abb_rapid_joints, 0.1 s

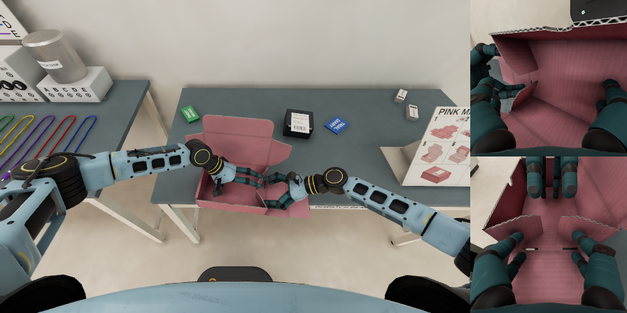R joints 24 56 -61 94 117 -40 2, 402 -125 839, 10 81 -57, 99 -12 1, 72, tips 18 -45 131, 19 44 134, -19 46 131, -19 -45 131. L joints 60 31 -93 90 90 -46 -47, 418 -20 854, -7 -56 -82, 10 82 -57, 112, tips 18 84 120, 19 -82 121, -19 -83 121, -19 83 120. Torso joints 773. Base. Head 0 55. Camera 119 -3 1463, 58 0 -82, 0 -100 0
T_ROB_R: MoveAbsJ [24.1,55.6,-60.8,94.3,116.9,-40.2,1.9], vmax, fine, tool0;
T_ROB_R: g_MoveTo 72.4;
T_ROB_R: Set_thumb [18.2,-45.0,130.9];
T_ROB_R: Set_index [18.6,43.6,134.5];
T_ROB_R: Set_middle [-18.6,45.8,130.8];
T_ROB_R: Set_ring [-18.6,-45.4,130.9];
T_ROB_L: MoveAbsJ [60.4,30.8,-93.0,89.6,90.0,-45.6,-47.1], vmax, fine, tool0;
T_ROB_L: g_MoveTo 111.7;
T_ROB_L: Set_thumb [17.9,83.6,120.1];
T_ROB_L: Set_index [18.6,-82.2,120.7];
T_ROB_L: Set_middle [-18.6,-83.0,120.5];
T_ROB_L: Set_ring [-18.6,83.3,120.2];
Set_torso [773.4];
Set_base [0.0,0.0,0.0];
Set_head [0.1,55.0];

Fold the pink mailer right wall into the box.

T_ROB_R: MoveAbsJ [24.6,55.1,-61.0,94.1,116.5,-40.3,2.6], vmax, fine, tool0;
T_ROB_R: g_MoveTo 74.0;
T_ROB_R: Set_thumb [18.4,-46.7,130.8];
T_ROB_R: Set_middle [-18.6,45.9,130.7];
T_ROB_R: Set_ring [-18.6,-45.5,130.8];
T_ROB_L: MoveAbsJ [56.2,30.9,-90.6,86.0,96.6,-44.0,-56.0], vmax, fine, tool0;
T_ROB_L: Set_thumb [17.8,82.7,120.5];
T_ROB_L: Set_index [18.6,-83.1,120.0];
T_ROB_L: Set_middle [-18.6,-83.5,120.5];
T_ROB_L: Set_ring [-18.6,88.7,116.8];
Set_torso [771.9];
Set_base [0.0,0.1,0.0];
Set_head [0.2,54.9];
